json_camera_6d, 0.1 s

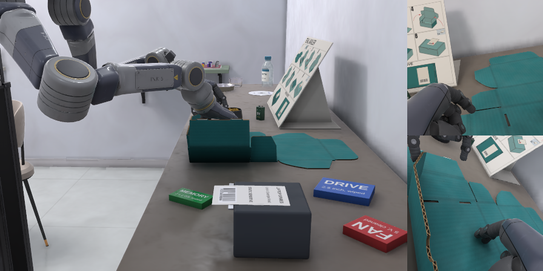R 34 30 1146, 1 95 31, 73 -23 65, 96, tips 15 -13 122, 23 106 124, 6 106 125, -10 40 66, -22 39 60. L 24 -67 1310, 25 94 -22, -97 22 -12, 51, tips 14 -1 124, 15 -90 126, 6 -43 74, -10 -40 66, -21 -39 60. Base. Camera 342, -1 -97 -26
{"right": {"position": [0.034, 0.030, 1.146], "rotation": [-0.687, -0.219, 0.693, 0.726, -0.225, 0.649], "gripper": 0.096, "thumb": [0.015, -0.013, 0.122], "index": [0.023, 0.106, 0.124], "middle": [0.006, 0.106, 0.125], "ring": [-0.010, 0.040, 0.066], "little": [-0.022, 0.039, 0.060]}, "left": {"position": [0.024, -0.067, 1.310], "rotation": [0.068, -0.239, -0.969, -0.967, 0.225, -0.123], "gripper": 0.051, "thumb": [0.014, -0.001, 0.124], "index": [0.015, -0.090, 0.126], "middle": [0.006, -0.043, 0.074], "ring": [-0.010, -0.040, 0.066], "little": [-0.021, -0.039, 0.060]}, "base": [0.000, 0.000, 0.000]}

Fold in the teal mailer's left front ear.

{"right": {"position": [0.032, 0.044, 1.148], "rotation": [-0.687, -0.228, 0.690, 0.726, -0.197, 0.658], "gripper": 0.089, "thumb": [0.014, -0.008, 0.123], "index": [0.023, 0.106, 0.124], "middle": [0.006, 0.097, 0.128], "ring": [-0.010, 0.040, 0.066], "little": [-0.021, 0.039, 0.060]}, "left": {"position": [0.041, -0.069, 1.293], "rotation": [0.057, -0.265, -0.963, -0.935, 0.325, -0.144], "gripper": 0.049, "thumb": [0.015, -0.003, 0.124], "index": [0.015, -0.090, 0.126], "middle": [0.006, -0.043, 0.075], "ring": [-0.010, -0.040, 0.066], "little": [-0.021, -0.039, 0.060]}, "base": [0.000, 0.000, 0.000]}
